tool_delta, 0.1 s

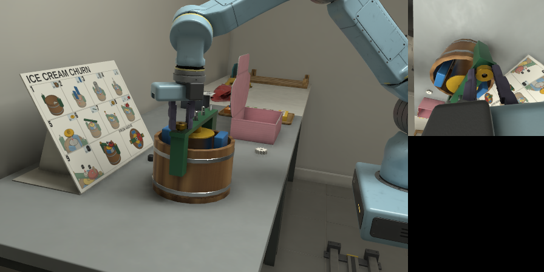R -22 215 820, 0 100 0, -90 0 -43, 27. Base. Camera 407, 2 28 96, 100 -7 0

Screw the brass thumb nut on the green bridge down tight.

R505502500500500546494 B500500500
